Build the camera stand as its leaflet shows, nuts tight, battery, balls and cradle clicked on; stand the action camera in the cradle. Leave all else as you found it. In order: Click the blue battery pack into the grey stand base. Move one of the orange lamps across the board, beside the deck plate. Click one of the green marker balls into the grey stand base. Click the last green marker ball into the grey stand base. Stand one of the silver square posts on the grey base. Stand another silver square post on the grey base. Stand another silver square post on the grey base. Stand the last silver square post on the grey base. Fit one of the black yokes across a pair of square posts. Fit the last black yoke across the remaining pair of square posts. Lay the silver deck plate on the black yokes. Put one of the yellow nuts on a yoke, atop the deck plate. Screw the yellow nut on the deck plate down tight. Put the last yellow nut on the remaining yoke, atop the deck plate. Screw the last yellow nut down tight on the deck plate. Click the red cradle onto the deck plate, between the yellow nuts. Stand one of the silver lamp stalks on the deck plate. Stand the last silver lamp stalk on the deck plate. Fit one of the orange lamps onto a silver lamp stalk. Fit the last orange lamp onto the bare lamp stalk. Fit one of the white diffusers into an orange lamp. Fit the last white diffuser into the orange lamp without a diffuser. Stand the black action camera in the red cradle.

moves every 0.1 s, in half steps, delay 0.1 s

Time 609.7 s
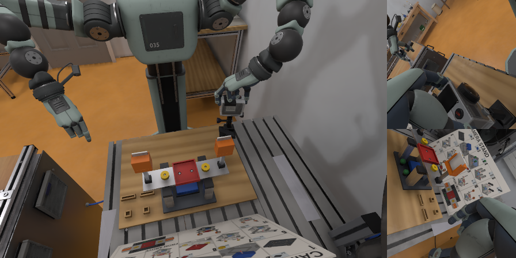C549 R423603334500600500567500426029t512510604i513568605m505537562r492534555e355541396 L526595356501600500600499501065t513498605i519421606m505422605r492464547e559510415

L424448426498482502500
L427452429498484502500
L437462433500486502500
L446474439500488502500
L452482440498490502500
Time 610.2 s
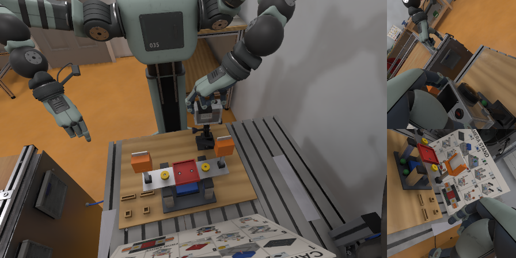C549 R423603334500600500567500426029t512510604i513568605m505537562r492534555e355541396 L507584336500600500599500516065t513498605i519421606m505422605r492464547e549513404

L456488439498490500500
R501498504 L458496440500492500500
L461502443500494502500
L472506457498494502500
L484510472
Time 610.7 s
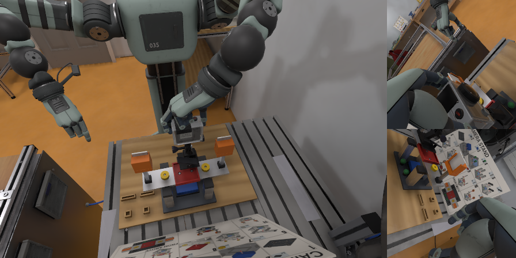C549 R423603334501600500567500426029t512510604i513568605m505537562r492534555e355541396 L496584320500600500597500523065t513498605i519421606m505422605r492464547e540521392

L492510488
L497508497
L500502500
L502500502
hold
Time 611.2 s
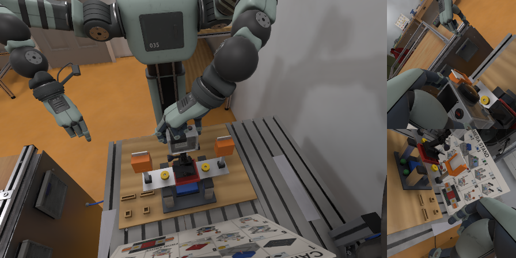C549 R423603334500600500567500426029t512510604i513568605m505537562r492534555e355541396 L495586317500600499597500523065t513498605i519421606m505422605r492464547e538523390

hold
hold
hold
L503498505
hold
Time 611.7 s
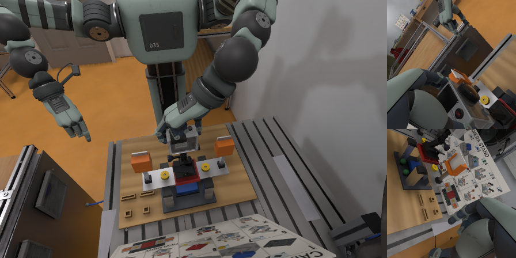C549 R423603334501600500567500426029t512510604i513568605m505537562r492534555e355541396 L495586318500600499597500523065t513498605i519421606m505422605r492464547e538523390

L503496505
hold
hold
hold
L502500502
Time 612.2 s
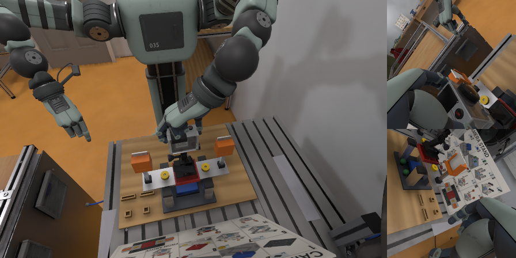C549 R423603334500600500567500426029t512510604i513568605m505537562r492534555e355541396 L495586318500600499597500523065t513498605i519421606m505422605r492464547e539523390

L504504501
L504508501
L504508501500502500500
L504508501
L503508503
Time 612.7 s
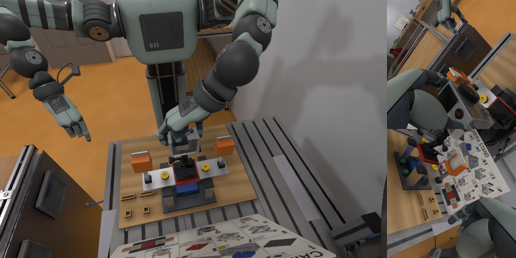C549 R423603334500600500567500426029t512510604i513568605m505537562r492534555e355541396 L496588317500600499598500522065t513498605i519421606m505422605r492464547e539524389

L501508504
L501508504
L502508502
L503508503
L501498504
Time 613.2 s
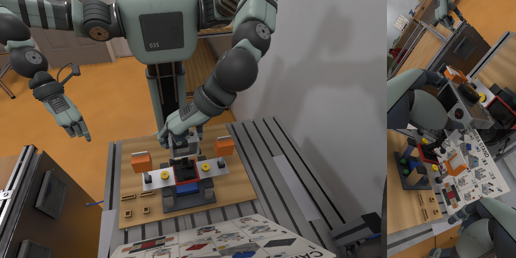C549 R423603334501600500567500426029t512510604i513568605m505537562r492534555e355541396 L496590317500600499598500522065t513498605i520421606m505422605r492464547e539525389

hold
L502498500
hold
hold
Li501512501
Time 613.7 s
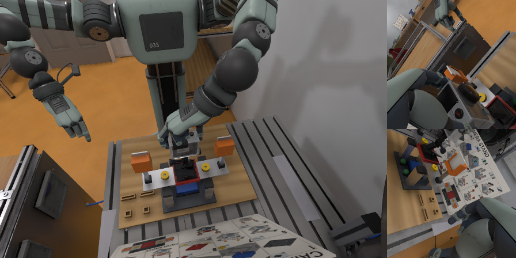C549 R423603334500600500567500426029t512510604i513568605m505537562r492534555e355541396 L496590317500600499598500522065t513498605i520421606m505421605r492464547e538525389

Lt500477499i500509501m499513499
Lt500491500i500503500m500505500
Lt500501500i499500500m500499500
Li499499500
L503500505m500499500
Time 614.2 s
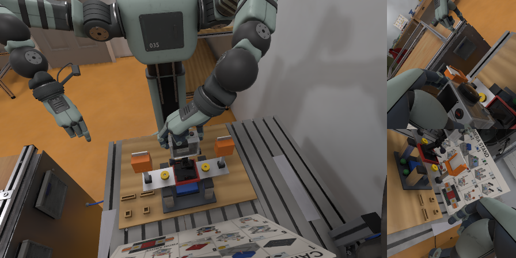C549 R423603334501600500567500426029t512510604i513568605m505537562r492534555e355541396 L496590317500600499598500522068t513501604i520420606m505420605r492464547e538525389

Lt500500501i500499500m500499500
L502496502i500499500m500499500
L503480505t500504500i500496500m500496500
L506460511
L523448536t500502499
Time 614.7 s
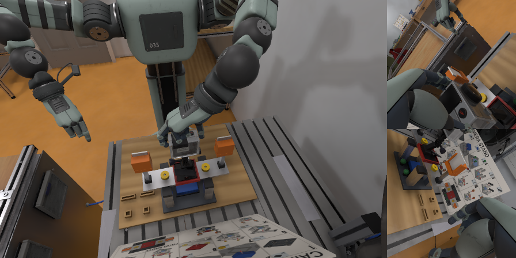C549 R423603334501600500567500426029t512510604i513568605m505537562r492534555e355541396 L496586318500600499598500522075t513504605i520415606m505416605r492464547e539523390

L541448564t500503500i500499500m500498500r500501503
L556462582t500506499i500497499m500495500r500502505
L563480589t500506499r500502506
L562494591t500504499i500497499r500501505
L560498591
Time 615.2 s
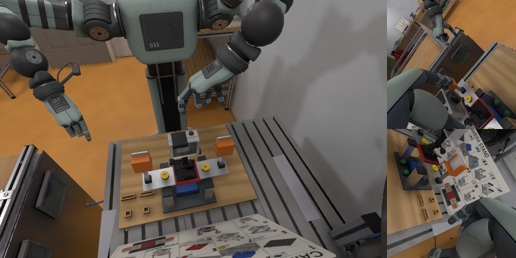C549 R423603335501600500567500426029t512510604i513568605m505537562r492534555e355541396 L510578339500600499597501522081t513510603i520412605m505411605r492466553e551509410

L557498584500502498500r500500502
L553500577
L540500560
L526498538
L512500519
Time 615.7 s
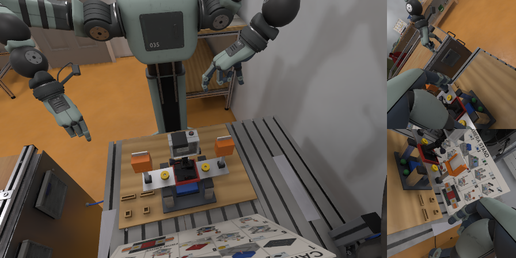C549 R423603335500600500567500426029t512510604i513568605m505537562r492534555e355541396 L522578356500600498598500521081t513510603i520411604m505411605r492466555e558504426

L505500507
hold
hold
hold
hold
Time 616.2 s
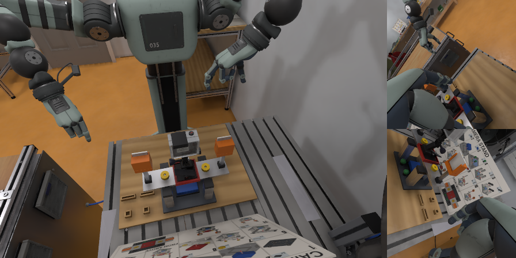C549 R423603334500600500567500426029t512510604i513568605m505537562r492534555e355541396 L522578357500600499598500521081t513510603i520411604m505411605r492466555e558504427

hold
hold
hold
hold
hold
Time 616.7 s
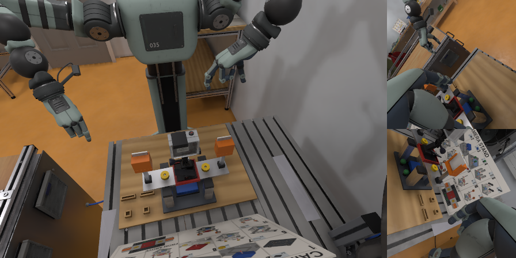C549 R423603334500600500567500426029t512510604i513568605m505537562r492534555e355541396 L522578357500600499598500521081t513510603i520411604m505411605r492466555e558504427

hold
hold
hold
hold
hold
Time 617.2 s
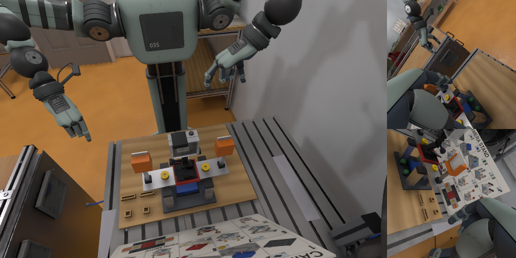C549 R423603334500600500567500426029t512510604i513568605m505537562r492534555e355541396 L522578357500600499598500521081t513510603i520411604m505411605r492466555e558504427

done
